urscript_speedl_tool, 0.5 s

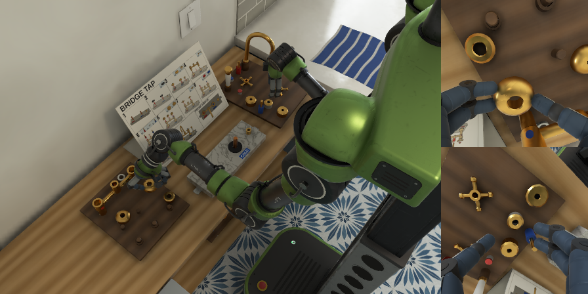R 200 1145 1059, 0 100 0, 9 0 -100, 52, tips 0 -35 145, 12 34 147, -12 34 147. L -246 1204 655, -9 100 -5, -89 -10 -45, 39, tips 0 28 128, 12 -28 130, -12 -29 130. Base. Camera 1262, 0 83 56, 100 0 0

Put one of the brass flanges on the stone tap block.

speedl(in_tool([0.000, 0.000, 0.000, 0.00, 0.00, 0.00]), a=5) # right
rq_move(151) # right
set_thumb([0.000, 0.000, 0.000]) # right
set_index([0.000, 0.000, 0.000]) # right
set_middle([0.000, 0.000, 0.000]) # right
speedl(in_tool([-0.018, -0.210, -0.061, -0.01, -0.01, 0.08]), a=5) # left
rq_move(204) # left
set_thumb([0.000, 0.001, 0.003]) # left
set_index([0.000, 0.000, 0.000]) # left
set_middle([0.000, 0.000, 0.000]) # left
set_base([0.000, 0.000, 0.000])
